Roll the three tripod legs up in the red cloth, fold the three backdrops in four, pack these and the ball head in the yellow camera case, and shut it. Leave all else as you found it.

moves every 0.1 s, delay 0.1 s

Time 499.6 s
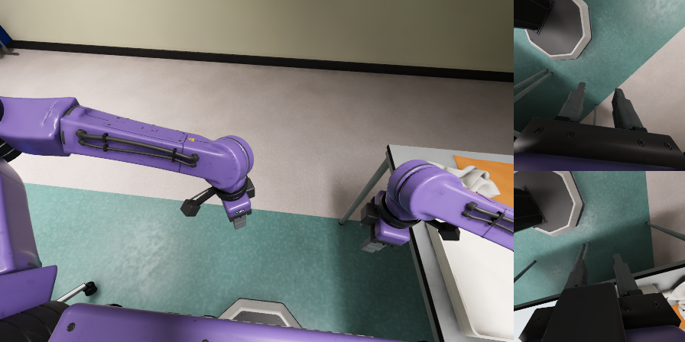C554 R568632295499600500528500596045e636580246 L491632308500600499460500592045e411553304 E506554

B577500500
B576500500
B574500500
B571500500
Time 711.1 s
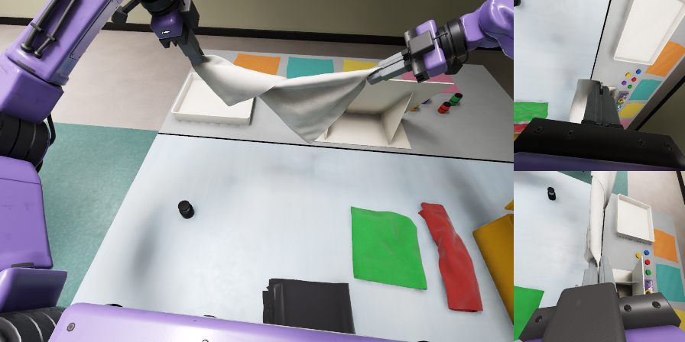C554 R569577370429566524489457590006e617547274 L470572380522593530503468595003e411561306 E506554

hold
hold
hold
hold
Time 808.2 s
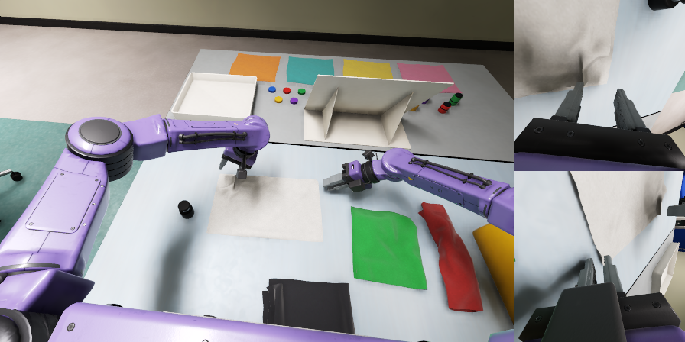C554 R563666352432571515430430516020e622583275 L481658363461591511411459519051e437577315 E506554

R506483495491510489500 L507491500494516496500
R506482494490511488505 L508490500492518495505
R506482493489512487500 L508491500492519495500
R505483493489512487500 L508492499492519495500e492503499
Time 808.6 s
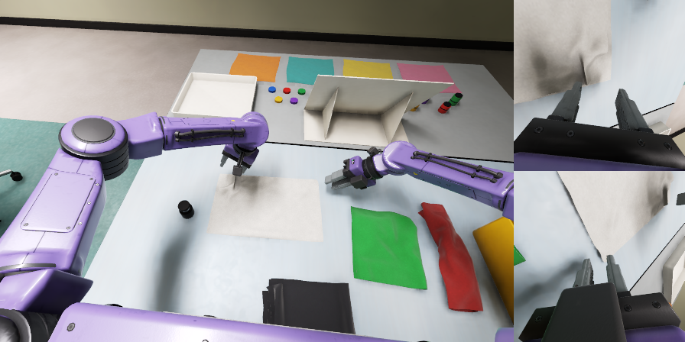C554 R564661351441579514426439529025e623575275 L483656363466594511413465536056e435576314 E506554

R504484493490512487500 L509492499492519495500e493504499
R504486493490512487505 L508493499492519495504e493505499
R503488493490512487500 L508493500492519495500
R503489493489512487500 L509494499493519495500
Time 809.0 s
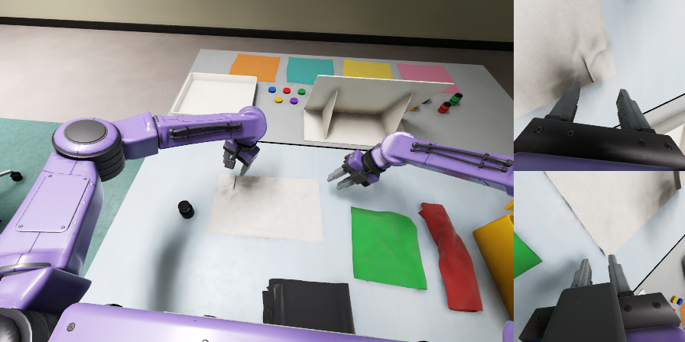C554 R566655349455588512424454546030e621564276 L486653363474596509422474556060e432576314 E506554

R502491493491514489500 L509495500494519496500
R501492493492516492505 L508496499495520497500
R499493493494519494500 L508497500495520497500
R498493493495520496503 L508497499496520498503e500506500
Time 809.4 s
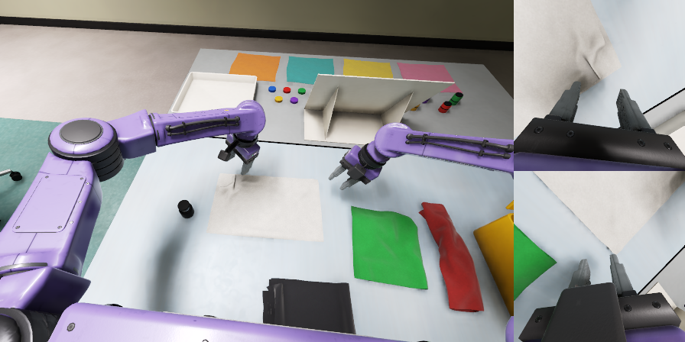C554 R567652347466594508426468559035e617555278 L488651362480598507433481572060e432576314 E506554

R496494493496520496500 L508497499496520498500
R495494493496520496500e488480503 L508497499496520498500
R493494493495520496500 L508497499496520498500
R492494492495520496505 L508497500497520498500
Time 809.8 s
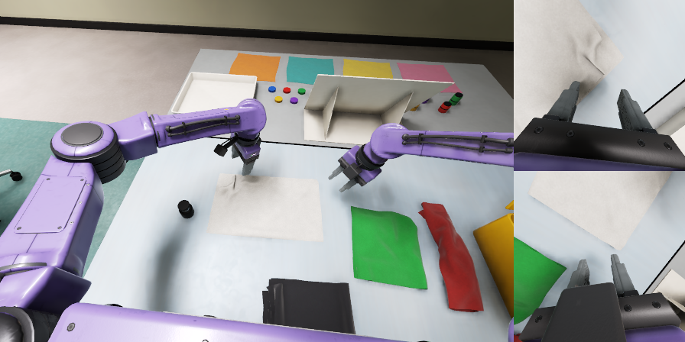C554 R566650344474596510442476578038e613548279 L491650362484599506453487588063e431578314 E506554

R490495492495520496500 L509497499497520498500
R490495492496520496503 L509497499497521497503e501507500
R488495492496520496500 L509497499496521497500
R488495493496520496500 L508498499496521498500
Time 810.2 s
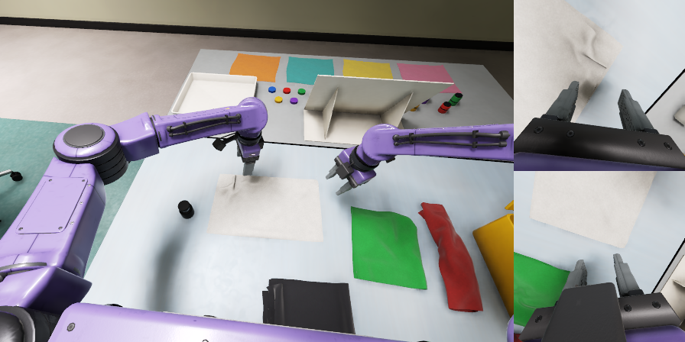C554 R563649342479597510458482589046e607542281 L493650362487599505471491595065e432579314 E506554

R487496492495520496500 L508498499496520498500
R486496492495520496505 L509499499496520498500
R486496492495520496500 L509498499496520498500
R485496492496520496503 L509498499497520498503e504506500
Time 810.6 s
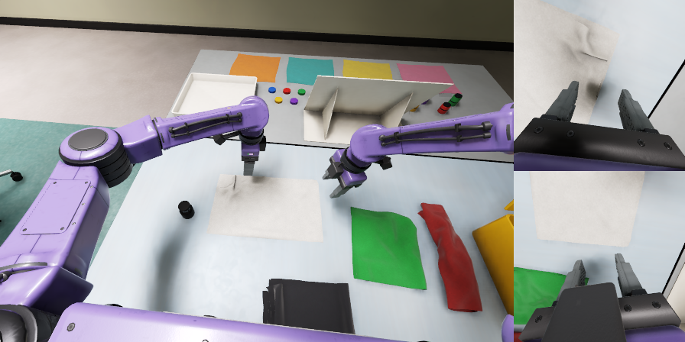C554 R559648339487599509481489598051e598535283 L497650362491600503497497600066e433582314 E506554

R485497491496520496500 L508498498497520498500e503506500
R485498491496520496500 L508499498497520497500e503507500
R485498491495521496500 L507499499496520498500e504507499
R484498491495521496505 L508499499496520498500
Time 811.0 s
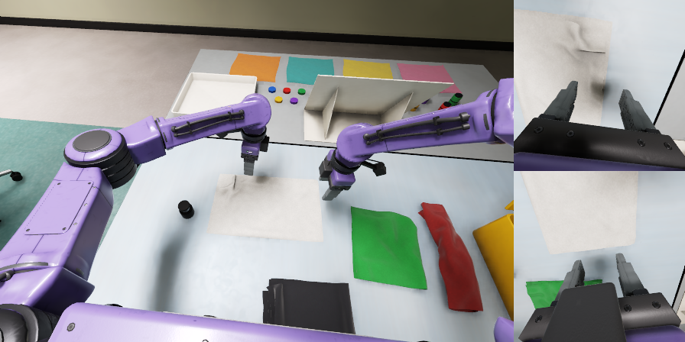C554 R554646336493600506503494600054e588530284 L499648361494600501520501598069e434583314 E506554

R484498491495520496500 L508499499496520498500
R484499491496520496500 L508500499496520498500
R485499491497520497500 L507500499497520498500
R484500491498521498503 L507500499498520498500
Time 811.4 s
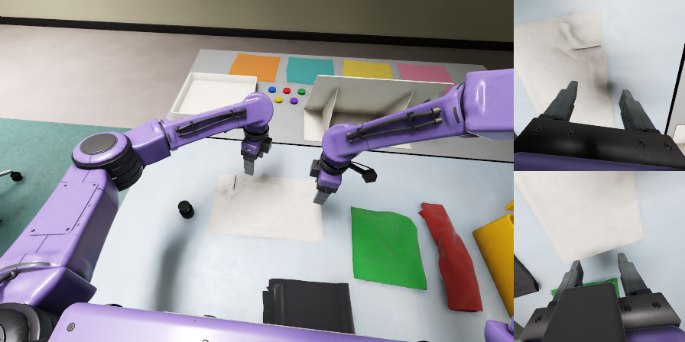C554 R549646334498600502526498596059e578528285 L502648361496600497542504591069e436584314 E506554

R484500491498521499500 L507500499498519498500
R483501491499521500500 L507500499498519498500
R483501492500521500500 L506501499499518498500e505506500
R482502492500521500500 L506501499499518498500e504507499
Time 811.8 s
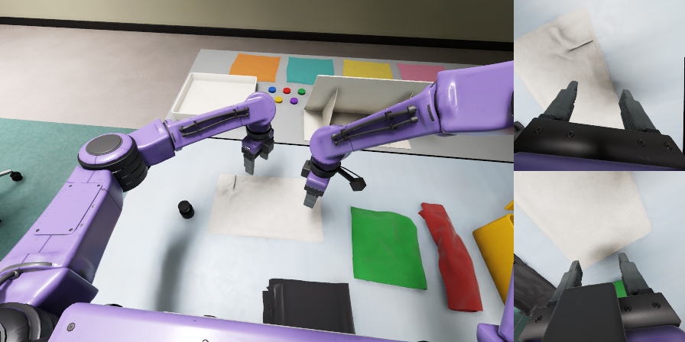C554 R543646331500600500548500588062e570526285 L504649361497600495561506579069e439585314 E506554

R482502491500521500500 L506502499499518498500e505507499
R481503491500521500503 L506502499499518498500e505507499
R481503491500521500500 L506503499499518498500
R480504491500521500500 L506503499499518499500
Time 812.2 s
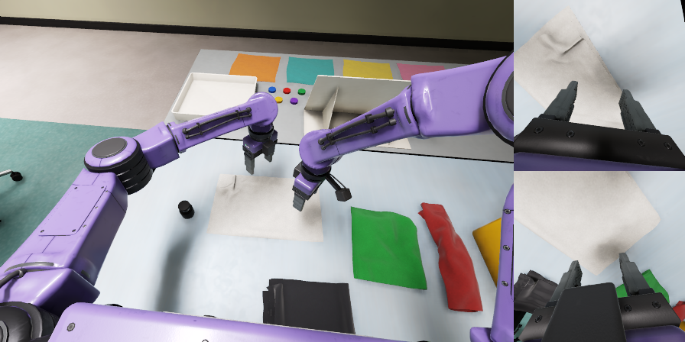C554 R538647328501600500568500574065e562525284 L506649360498600494576505565069e440587314 E506554

R479504491500521500500 L506503500499518499500
R479505491500520500500 L506503500499518498500
R479505491500521500500 L506504499499518498500
R480505492500520500500e485503499 L506504499499517498500
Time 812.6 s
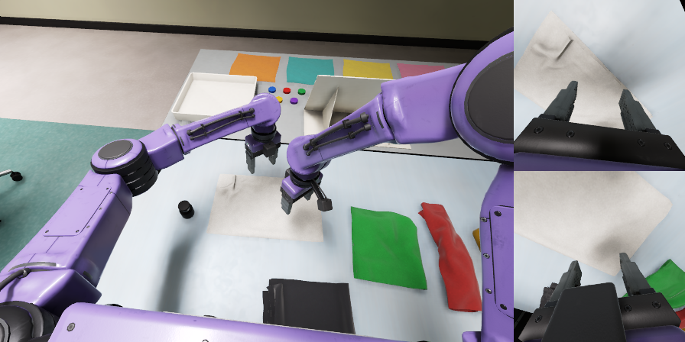C554 R531648325501600500583500556065e554525282 L508650360498600493588505548069e442589313 E506554

R485504494500514500500e499504503 L504503499499512499500
Re515504508
Re525505510
Re530506511 L501500500500501500500
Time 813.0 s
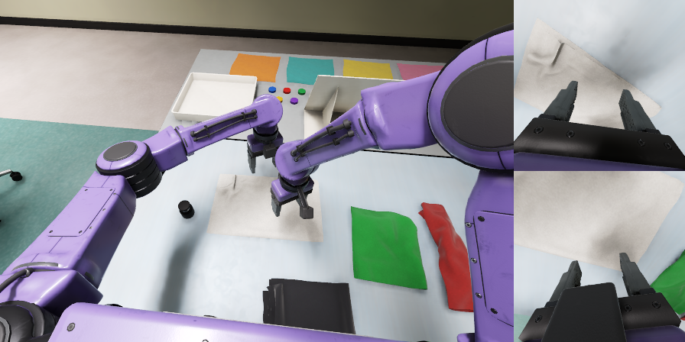C554 R526649323501600500592499540065e552526283 L510651360499600492594504534069e444589313 E506554

R498500500500502500503e527507510 L501500500500502500500
R492502497500508500500e511506507 L502501500500507499500
R485504494501514500500e493504502 L503503500499512499500
R479507492501519500500e479502499 L504505499499516499500
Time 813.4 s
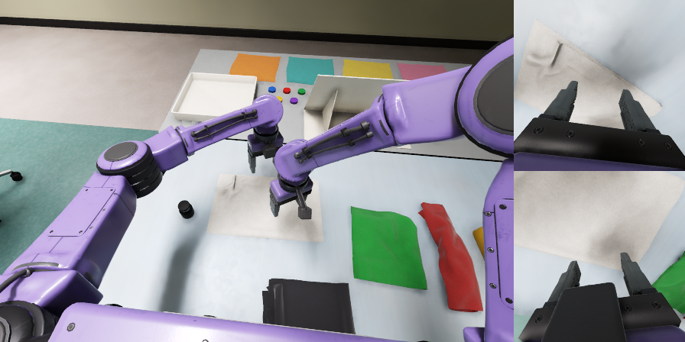C554 R525649323501600499593500537068e560528286 L510651360499600492595503531069e444590313 E506554

R476508491501520500500e473502497 L505505499499517499500
R475508491500521500500 L505506499499518498500
R477507491500519500500e479505499 L505505499499517498500
R484505494500514500500e497507504 L504504500499512499500
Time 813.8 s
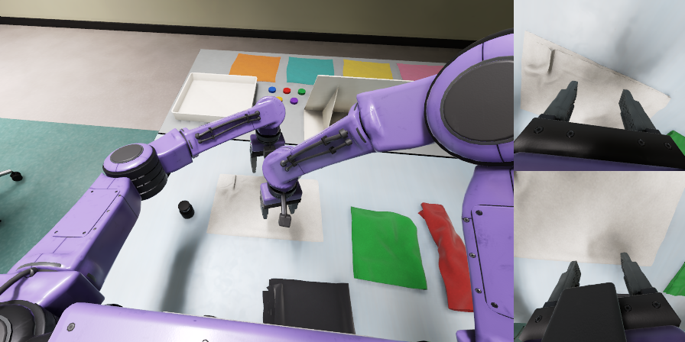C554 R518652320501600500599499516068e552529285 L511653360499600491599502513069e447591313 E506554

Re516509510
Re529512515 L501501500500502500500
Re535514517
Re537518517
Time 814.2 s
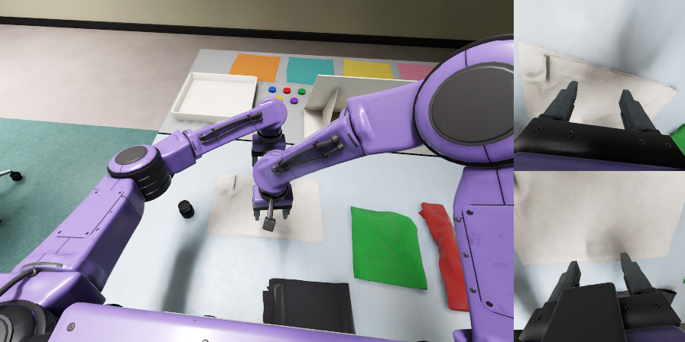C554 R514653318501600500600499504068e554531288 L512654360499600490600502503069e448592313 E506554

R497501499500503500500e529518514 L500501500500502500500
R490504497500508500500e509513508 L502502500500507499500
R485505495501512500500e492507503 L503503500499511499500
R485505494501512500500e485502500 L503503499499511499500
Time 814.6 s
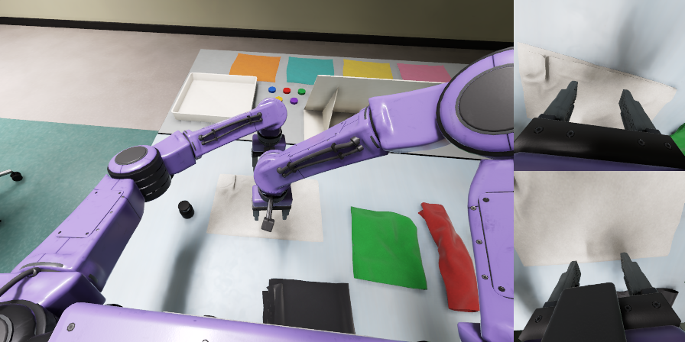C554 R513653318501600499600499501068e563537292 L512654360499600490600501500069e448592312 E506554

R488504495500509500500e487500499 L501503499499508499500
Re493500500
L501501500
hold
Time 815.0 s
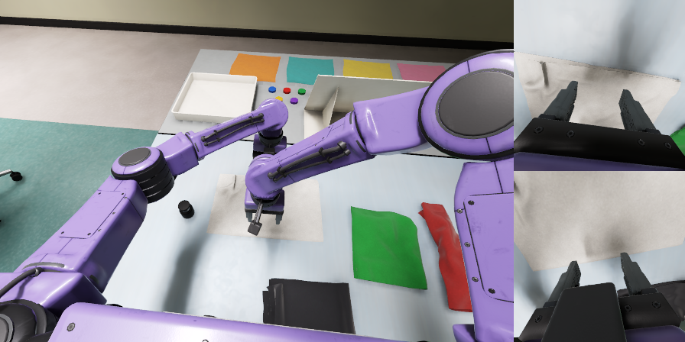C554 R509655317501600500600499490068e559537293 L513655360499599490600500490069e450593312 E506554

hold
hold
R500500500
R500504500e500504499 L500504500e500507499
R500512500e500512499 L500512500e500515499
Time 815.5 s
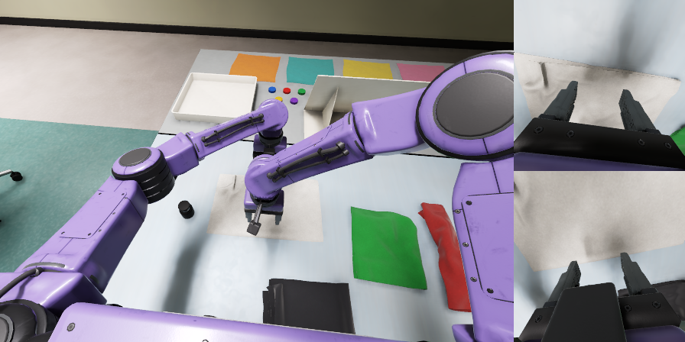C554 R509655317501600499599499490068e559538293 L513655360499599490599500490069e450593312 E506554

R500522500e500521500 L500522500e500524499
R500526500e500526500 L500526500e500527500
R500525500e501525500 L500525500e500525500
R500517500e501518499 L500517500e500518500
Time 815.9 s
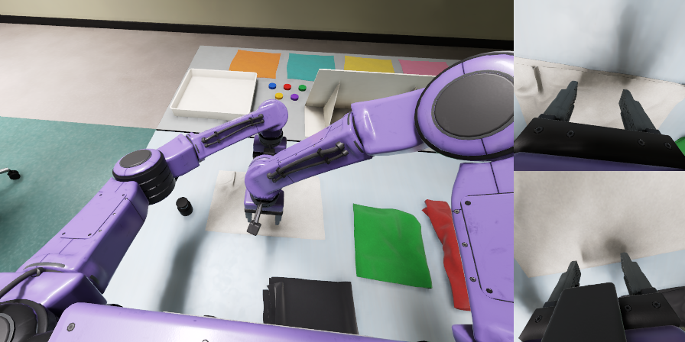C554 R509655317501600499599499490068e559537293 L513656360499599489599500490069e450592312 E506554

hold
hold
hold
hold
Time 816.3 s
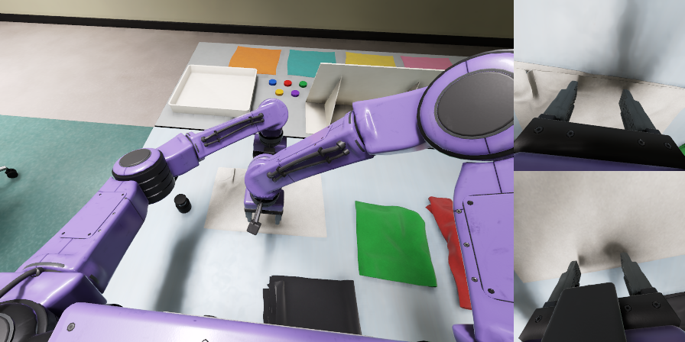C554 R509655317501600499599499490068e559537293 L513655360499599490599500490069e450593312 E506554

R500501500 L500501500
R501502500 L500502500
R501502499 L500502500499500500500
R501504498 L501504501497500501500
R502506497501500501500 L502505501495499501500
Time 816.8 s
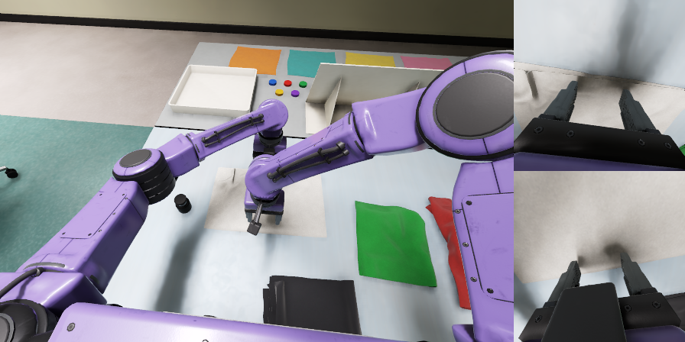C554 R509655317501600499599499490068e559538293 L513655360499599489599500490069e450593312 E506554

R502508497 L503507502493499501500
R503509497 L502508502492498501500
R502509497500499500500 L503508502492499501500
R503509497 L502507501492499501500
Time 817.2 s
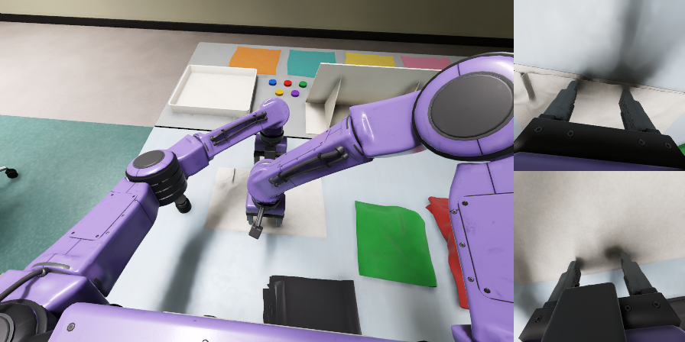C554 R509658316500600500599500490068e558538293 L514658360498598481600500491069e456593311 E506554

R502507497500499500500 L502505500494499500500
R502505498 L501503500496499500500
hold
hold
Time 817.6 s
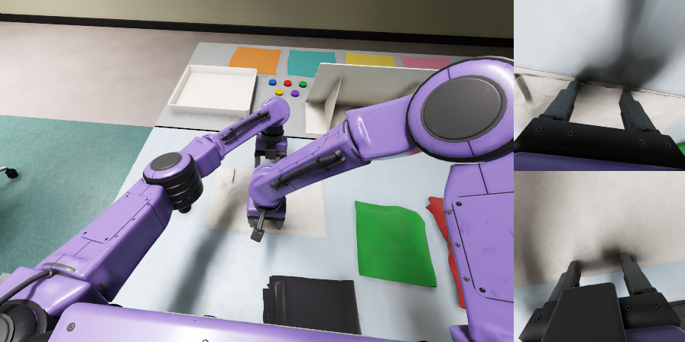C554 R510660315500600500600500491068e557539293 L514659361498597474600500492069e465592309 E506554

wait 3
R500501500 L500502500
R500502500 L500503500
R500503500 L500504500
R500503500 L500504499
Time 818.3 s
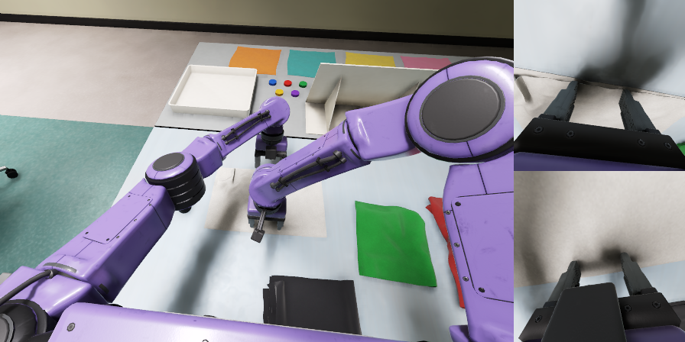C554 R510660315500600500600500491068e557539293 L515660361498597474600500492069e466592309 E506554

R500504500 L500504499
R499504500 L500505499
R500504500 L500505499
R500504500500500500496 L500504499500500500495
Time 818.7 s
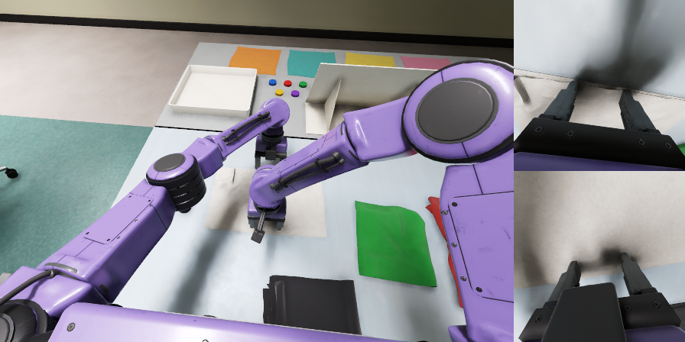C554 R510661315500600500600500491068e557540294 L515661361498597475600500492069e466593309 E506554

hold
hold
R500503500
hold
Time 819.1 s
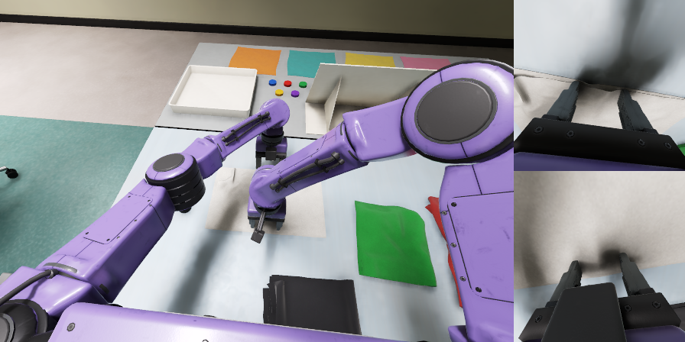C554 R510661315500600501600500491064e556540294 L515661361498597475600500492064e466593309 E506554

L499503500
hold
hold
hold
R500502500 L499504500
hold
R500503500
L499503500
hold
hold
hold
L499504500
hold
hold
L499503500
hold
hold
L499504500
hold
hold
hold
L499503500
hold
hold
L499504500
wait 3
L499503500
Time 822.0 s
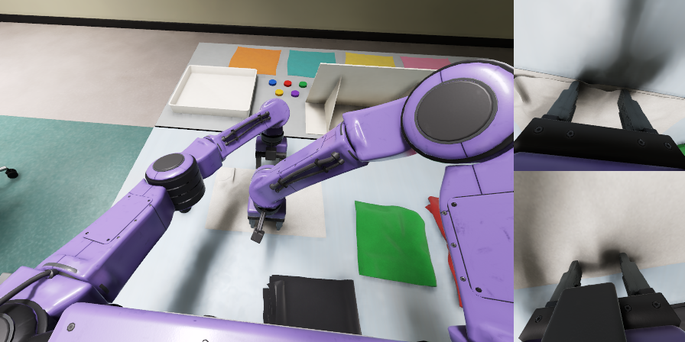C554 R510661315500600501600500491064e556540294 L515661361498597475600500492064e466593309 E506554

hold
L499504500
hold
hold
hold
R500504500 L499503500
hold
R500503500 L499504500
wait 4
L499503500
hold
L499504500
hold
R500503500500500500493 L499504500499500501494
hold
hold
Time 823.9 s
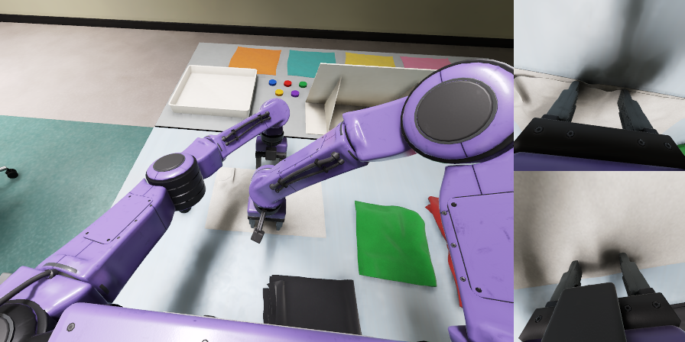C554 R510661315500600501600500491057e556540294 L515661361498597475600500492058e466593309 E506554

L499503500
hold
R500504500 L499504500
hold
R500503500
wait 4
L499503500
hold
L499504500
hold
hold
hold
R500504500
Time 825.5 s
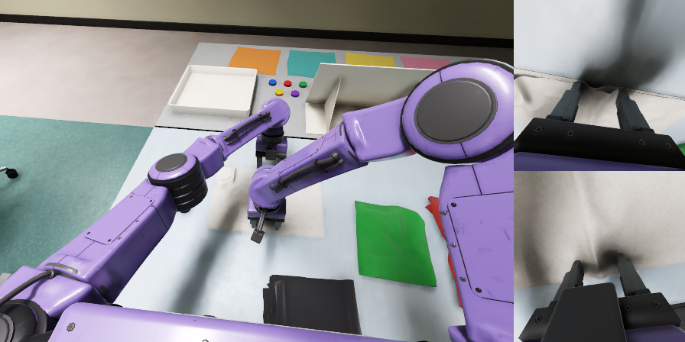C554 R510661315500600501600500490057e556540294 L515661361498597474600500492058e467592309 E506554

hold
R500503500
hold
hold
hold
hold
L499503500
hold
L499504500
R500504500
hold
R500503500
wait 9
L499503500
hold
R500504500 L499504500
hold
R500503500
hold
hold
hold
hold
hold
R500503500500499500494 L499504500500500500493
hold
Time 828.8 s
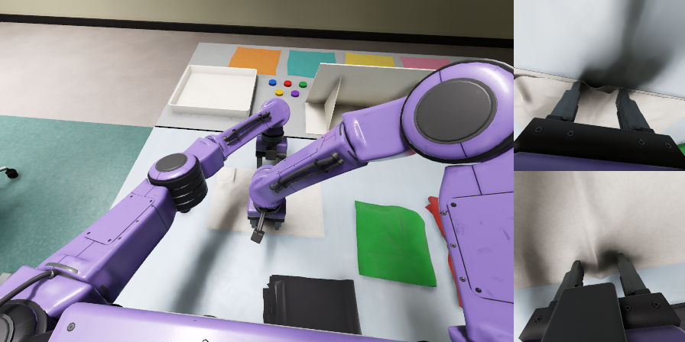C554 R510661315500600501600500490057e556539294 L515661361498597474600500492057e467592309 E506554

hold
hold
R501504500499500500500
hold
R500503500
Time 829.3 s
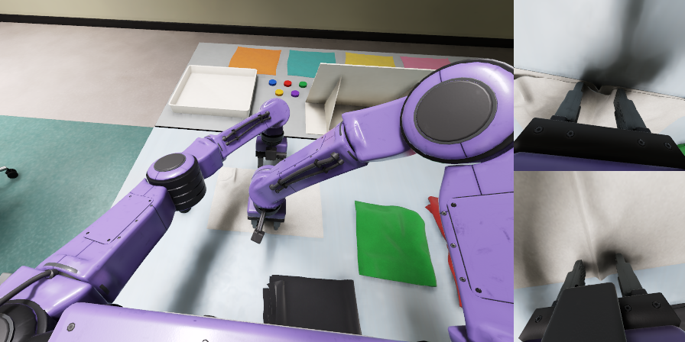C554 R510661315500600501600500491051e556539294 L515661361498597475600500492051e466593309 E506554

hold
hold
hold
hold
hold
L499503500
R500504500
L499504500
R500503500
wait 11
R500504500
hold
R500503500 L499503500
hold
L499504500
hold
hold
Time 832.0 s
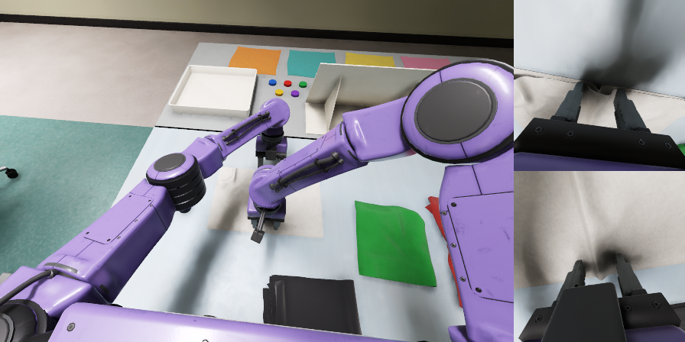C554 R510661315500600500600500491051e556540294 L515661361498597475600500492051e466592309 E506554

hold
hold
hold
hold
R500504500
hold
R500503500
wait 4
L499503500
hold
L499504500
hold
hold
R500504500500500500494 L499504500500500501494
hold
R501503500
R501503500500500500497
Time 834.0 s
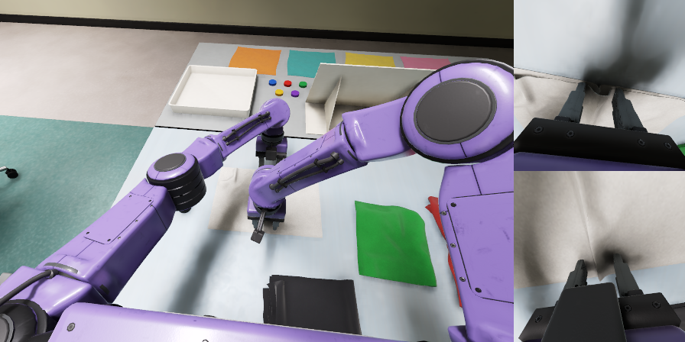C554 R510661315500600501600500491045e556540294 L515661361498597475600500492045e466592309 E506554

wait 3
L499503500
hold
R500504500499500500503 L499504500
hold
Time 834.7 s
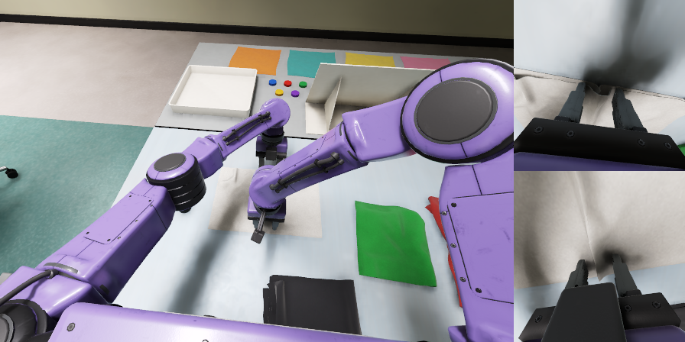C554 R510661315499600501600501491042e556539294 L515661361498597475600500492045e466592309 E506554

R501503500
R501503501500500500497
hold
hold
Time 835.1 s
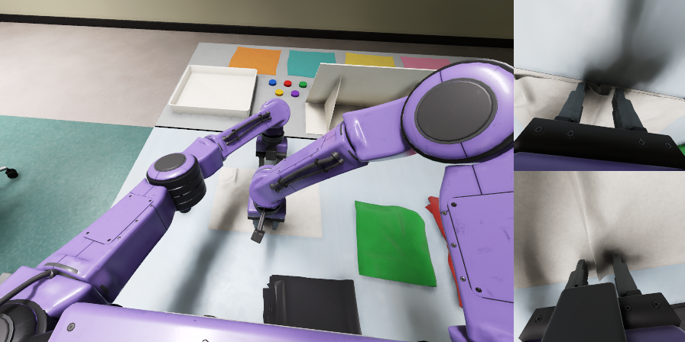C554 R510661315499600500600501491042e556540294 L515661361498597475600500492045e466592309 E506554

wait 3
R500504500500500500503
hold
R500503500
R501503500500500500497
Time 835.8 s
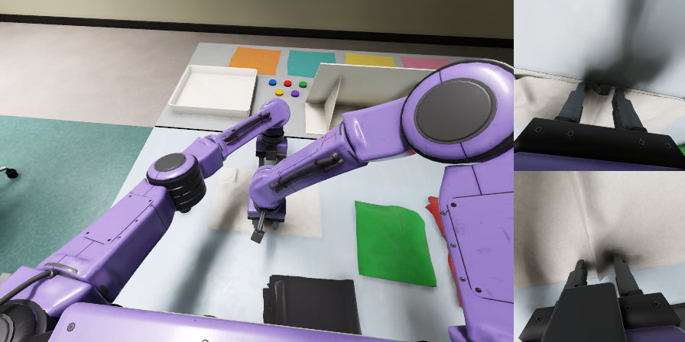C554 R510661315499600501600501491045e556540294 L515661361498597475600500492045e466592309 E506554

hold
hold
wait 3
R500504501499500500503
hold
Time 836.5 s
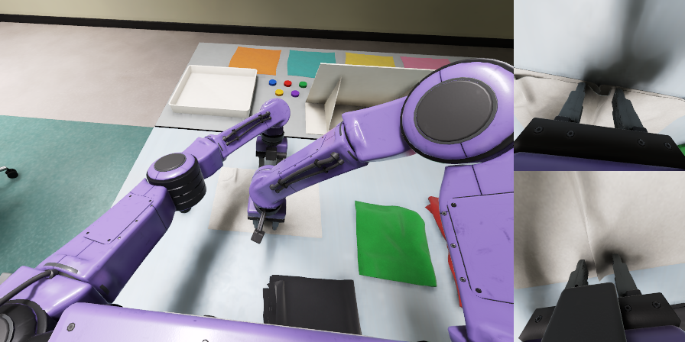C554 R510661315499600501600501491042e556539294 L515661361498597475600500492045e466592309 E506554

hold
R501503500500500500497
hold
hold
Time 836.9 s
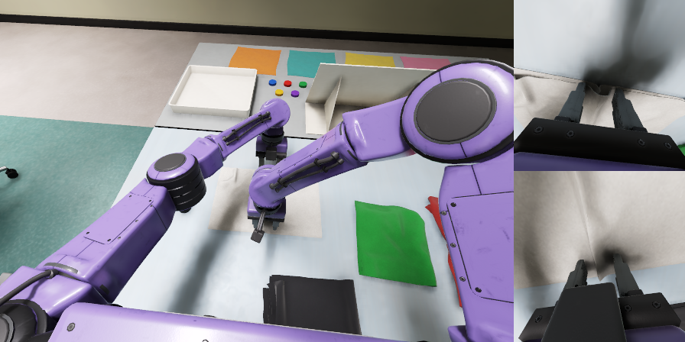C554 R510661315499600500600501491042e556540294 L515661361498597475600500492045e466592309 E506554

hold
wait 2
R500504500500499500503
hold
R501503500
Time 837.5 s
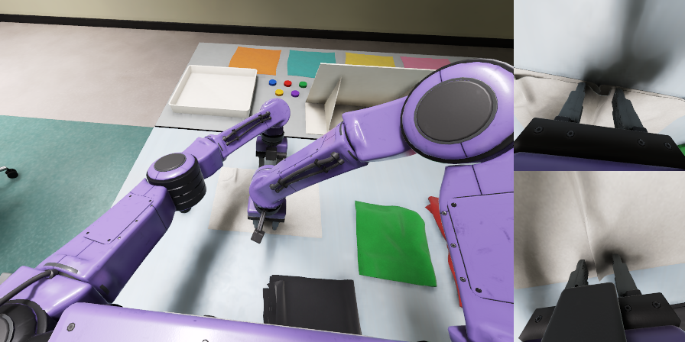C554 R510661315499600501600501491045e556539294 L515661361498597475600500492045e466592309 E506554

R501503501499500500497
hold
hold
R500503500500500500500
